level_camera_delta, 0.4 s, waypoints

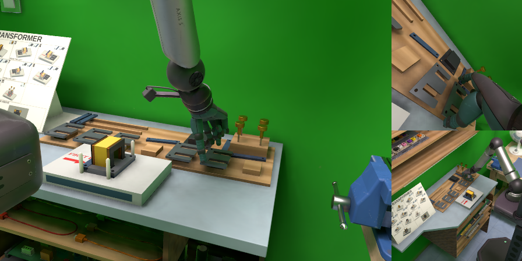R 52 317 727, 22 97 -9, 28 2 96, 96, tips 15 -3 124, 22 114 121, 4 113 124, -10 40 66, -21 39 59. Base. Camera 361, 2 34 94, 100 -6 0

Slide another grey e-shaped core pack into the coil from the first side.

R501516500t500500500i500500500m500500500r500500500l500500500 B500500500
